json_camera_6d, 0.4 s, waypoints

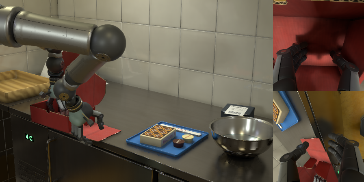R -162 156 1546, 35 69 63, -72 63 -29, 54, tips 0 -37 145, 23 35 146, 0 35 147, -23 35 147. L -345 108 1825, 1 96 28, -77 -17 61, 63, tips 0 42 145, 23 -38 146, 0 -39 146, -23 -43 147. Base. Camera 632, 0 -96 -28
{"right": {"position": [-0.162, 0.156, 1.546], "rotation": [0.603, 0.351, -0.716, -0.717, 0.632, -0.295], "gripper": 0.054, "thumb": [0.000, -0.037, 0.145], "index": [0.023, 0.035, 0.146], "middle": [0.000, 0.035, 0.147], "ring": [-0.023, 0.035, 0.147]}, "left": {"position": [-0.345, 0.108, 1.825], "rotation": [-0.636, 0.221, -0.740, -0.772, -0.172, 0.612], "gripper": 0.063, "thumb": [0.000, 0.042, 0.145], "index": [0.023, -0.038, 0.146], "middle": [0.000, -0.039, 0.146], "ring": [-0.023, -0.043, 0.147]}, "base": [0.000, 0.000, 0.000]}

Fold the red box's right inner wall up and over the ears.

{"right": {"position": [-0.203, 0.162, 1.588], "rotation": [0.608, 0.366, -0.705, -0.701, 0.665, -0.259], "gripper": 0.055, "thumb": [0.000, -0.037, 0.145], "index": [0.023, 0.035, 0.146], "middle": [0.000, 0.035, 0.147], "ring": [-0.023, 0.035, 0.147]}, "left": {"position": [-0.347, 0.118, 1.828], "rotation": [-0.635, 0.223, -0.740, -0.773, -0.190, 0.605], "gripper": 0.078, "thumb": [0.000, 0.047, 0.145], "index": [0.023, -0.049, 0.148], "middle": [0.000, -0.049, 0.147], "ring": [-0.023, -0.045, 0.148]}, "base": [0.000, 0.000, 0.000]}
